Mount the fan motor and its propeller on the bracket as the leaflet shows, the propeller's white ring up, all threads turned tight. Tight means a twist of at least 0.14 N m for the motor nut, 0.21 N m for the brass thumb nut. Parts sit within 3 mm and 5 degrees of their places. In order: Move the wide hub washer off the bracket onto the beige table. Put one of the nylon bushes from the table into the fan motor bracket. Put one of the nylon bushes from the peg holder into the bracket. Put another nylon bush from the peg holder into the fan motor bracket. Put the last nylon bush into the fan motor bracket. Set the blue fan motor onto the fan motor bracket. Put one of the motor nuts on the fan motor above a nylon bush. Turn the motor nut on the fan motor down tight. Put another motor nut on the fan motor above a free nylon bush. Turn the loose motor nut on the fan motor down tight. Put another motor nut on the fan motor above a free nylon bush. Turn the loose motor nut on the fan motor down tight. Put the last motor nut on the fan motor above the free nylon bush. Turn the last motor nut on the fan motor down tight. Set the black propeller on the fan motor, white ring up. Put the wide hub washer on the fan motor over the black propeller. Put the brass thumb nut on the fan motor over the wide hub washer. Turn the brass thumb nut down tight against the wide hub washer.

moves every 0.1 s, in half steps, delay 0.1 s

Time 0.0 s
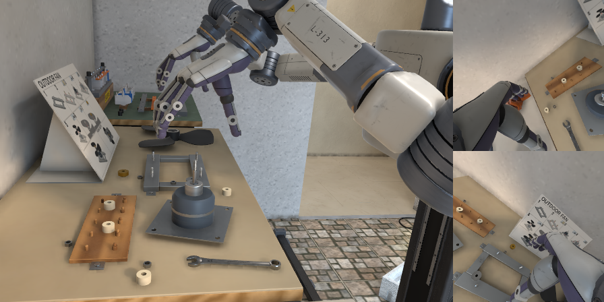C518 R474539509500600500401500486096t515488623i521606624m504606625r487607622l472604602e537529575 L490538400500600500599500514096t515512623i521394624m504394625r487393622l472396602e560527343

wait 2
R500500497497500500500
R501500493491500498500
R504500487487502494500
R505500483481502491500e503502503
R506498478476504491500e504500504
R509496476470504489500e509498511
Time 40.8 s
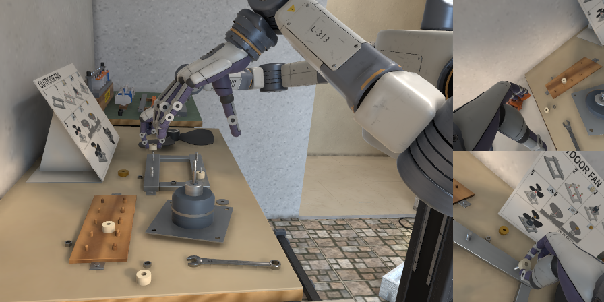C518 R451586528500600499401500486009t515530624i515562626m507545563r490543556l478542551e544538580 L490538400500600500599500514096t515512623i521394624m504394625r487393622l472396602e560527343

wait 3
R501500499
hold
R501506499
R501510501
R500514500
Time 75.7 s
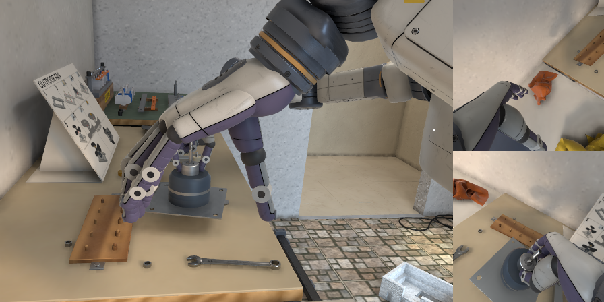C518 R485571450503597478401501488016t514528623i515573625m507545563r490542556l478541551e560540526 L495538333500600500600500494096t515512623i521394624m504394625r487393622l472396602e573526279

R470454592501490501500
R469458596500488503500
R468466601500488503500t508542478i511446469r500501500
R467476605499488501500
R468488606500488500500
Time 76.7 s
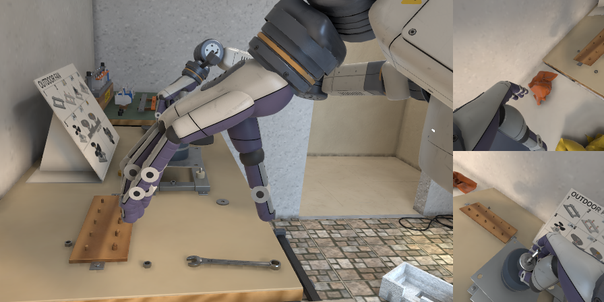C518 R469564499507598479405500469016t516527623i514573624m507545563r490543556l478541551e567533534 L495539333500600500600500494096t515512623i521394624m504394625r487393622l472396602e573526279

R483498560499492501500
R485496549500494500500
R489496539501496501500
R490494529501496501500
R496492516
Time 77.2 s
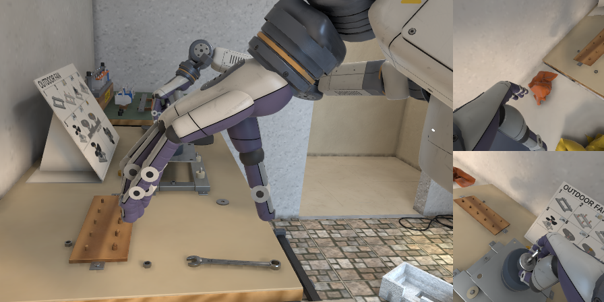C518 R464566513508598480407500463016t516527623i514573624m507545563r490543556l478541551e563532531 L494539333500600500600500494096t515512623i521394624m504394625r487393622l472396602e573526279

hold
Rt505542478
hold
hold
hold
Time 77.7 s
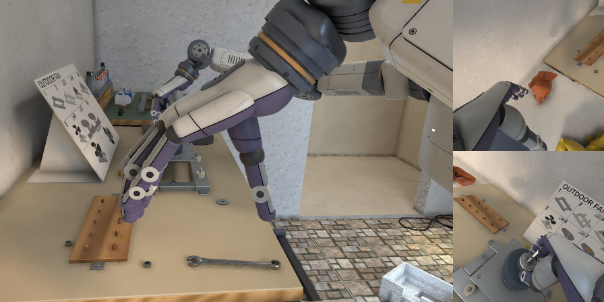C518 R464566514508598480407500462016t515527623i514573624m507545563r490543556l478541551e562532530 L495538333500600500600500494096t515512623i521394624m504394625r487393622l472396602e573526279

hold
R504486498
hold
R504486498
hold
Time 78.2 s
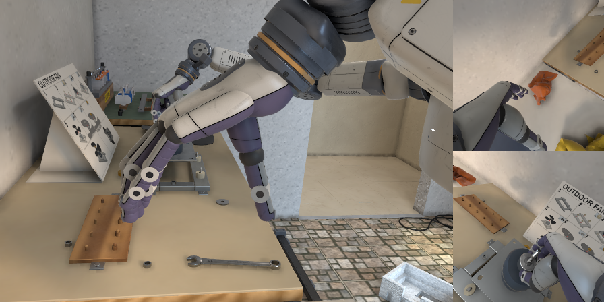C518 R464566514508598480407500462016t515528623i514573624m507545563r490543556l478541551e562532530 L495538333500600500600500494096t515512623i521394624m504394625r487393622l472396602e573526279

hold
R514494499
R526500502499502501500
R536504503497502500500
R536504503497502500500
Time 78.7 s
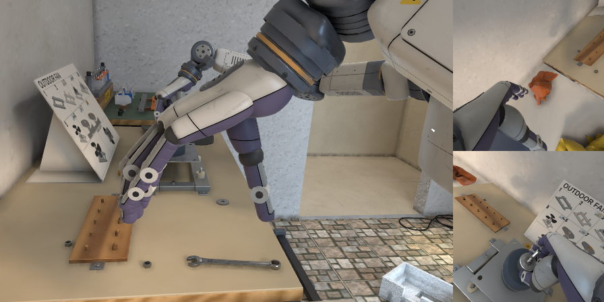C518 R468568514508597479407500463016t514528623i514573624m507545563r490543556l478541551e566533533 L494539333500600500600500494096t515512623i521394624m504394625r487393622l472396602e573526279

R526504502
R514504499
R507500498
hold
R503488500
